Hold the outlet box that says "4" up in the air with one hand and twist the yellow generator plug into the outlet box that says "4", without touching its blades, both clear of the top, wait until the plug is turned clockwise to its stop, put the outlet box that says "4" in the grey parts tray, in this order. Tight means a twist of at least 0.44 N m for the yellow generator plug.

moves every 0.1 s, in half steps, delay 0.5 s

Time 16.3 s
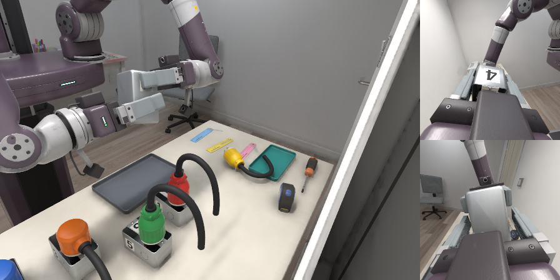C530 R469546367562495578572466440094e397493343 L462535364434494425428533560064e464482425

hold
R497498501500500500460
R497500501500500500490
R497500501500500500490
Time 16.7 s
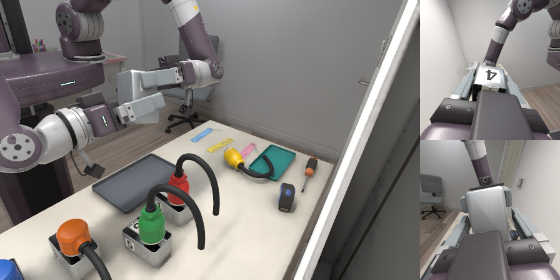C530 R470546367562495578572465440094e397494343 L462535364434494425428533560064e464482425

R497498501500500500490
hold
hold
hold
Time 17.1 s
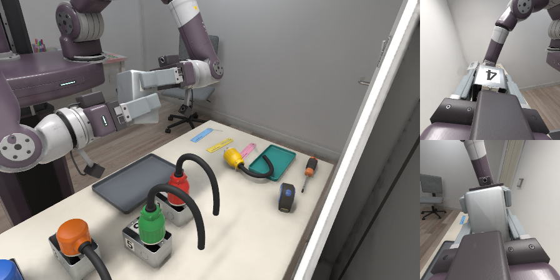C530 R470546367563495578572465440065e397493343 L462535364434494425428533561064e464482425

hold
L497498501500500500530
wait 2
R497496501
L508500512
L530502538
L547502554500494500500
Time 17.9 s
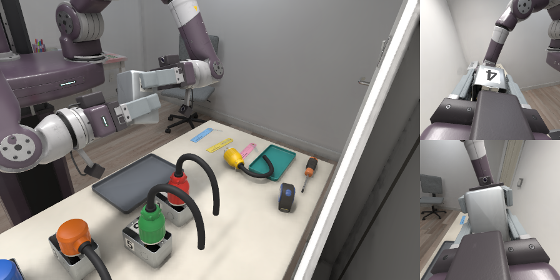C530 R470546367563495578572465440065e397494343 L462535364434494425428533561084e464482425

L550502551501486498500
L548504541506476496500
L542502528509466493500
L542502519512456492500
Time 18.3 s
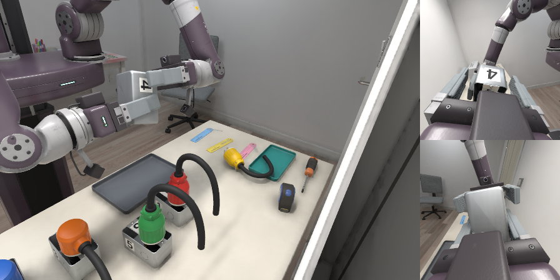C530 R469546367563495578572465440065e397494343 L463535366434494425428533561094e464482425

L541504517517450490500
L543508517520450489500
L545510523521452485500
L546514525526454485500
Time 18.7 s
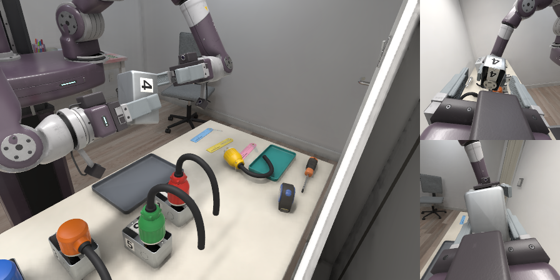C530 R470546367563495578572465440065e397494343 L475536376445497416421533551094e468483434

L547518528528454484500
L547520532530456484500
L549524538535458484500
L549528539538460485500
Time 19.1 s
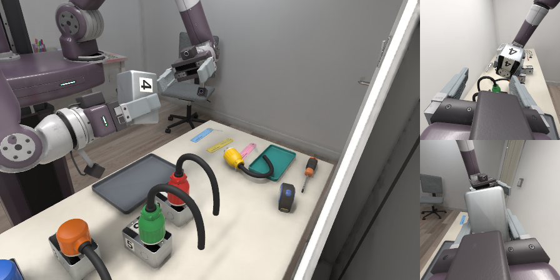C530 R469546367562495578572465440065e397494343 L485538380479512403409535524094e462473442

L548532541539462488500
L551536545542464491500
L549540548544466494500
L549546550546466497500
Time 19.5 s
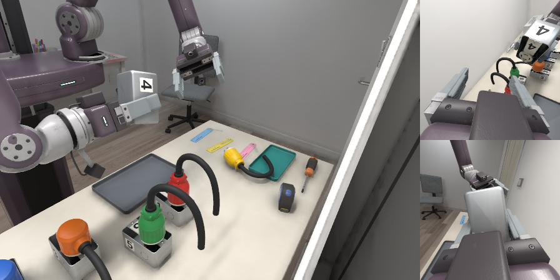C530 R470546367562495578572465440065e397494343 L496543387515533407410544501094e454464446

L548550552548468500500
L543552552547470506500
L541558553545468512500
L539562553543468516500
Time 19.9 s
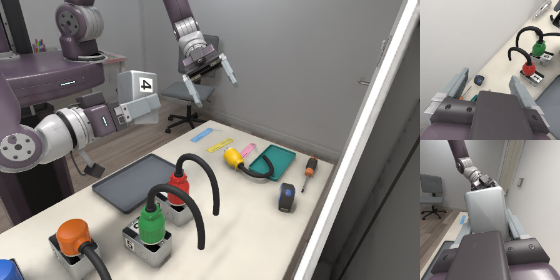C530 R469546367563495578572465440065e397494343 L508551396542556429415552491094e448460445

L534562549541470521500
L532566548538470529500
L527570544532468533500
L522574537524468536500
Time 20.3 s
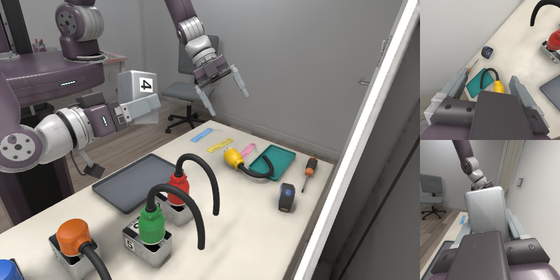C530 R469546367563495578572465440065e397494343 L518563408553577463416553491094e448461441

L515576528516470541500
L505578519506472544500
L499580513497472544500
L497564507494478534500
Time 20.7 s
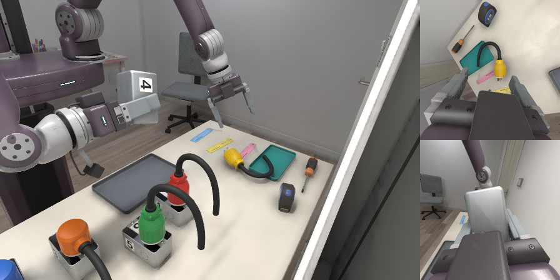C530 R469546367563495578572465440065e397494343 L526579420541591499410540485094e458471435

L497530501496490516500
L496504500
hold
L496496498501500498500
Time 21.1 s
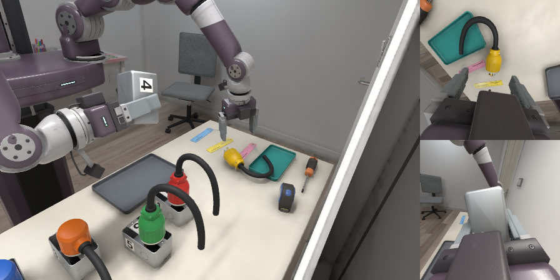C530 R470546367563495578572465440065e397494343 L529596426507599514407511466094e472490432

L498498499
hold
L497510503500500500494
L495536507498502499500
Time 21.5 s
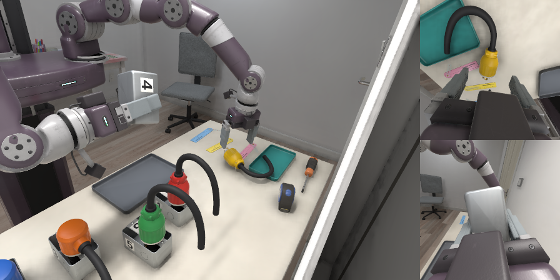C530 R470546367563495578572465440065e397494343 L529602427494599512409500459094e477504433

L494554508498502499490
L494560508
L497554507499502497500
L495544507
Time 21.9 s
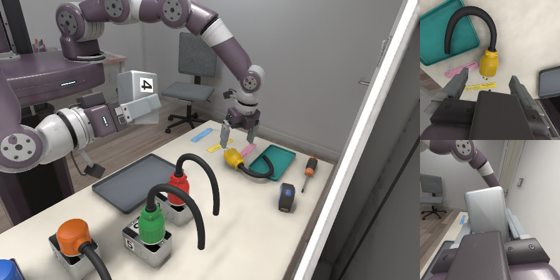C530 R470546367563495578572465440065e397494343 L529603426494599512409500459094e477504433

L494530504
L495514502
hold
hold
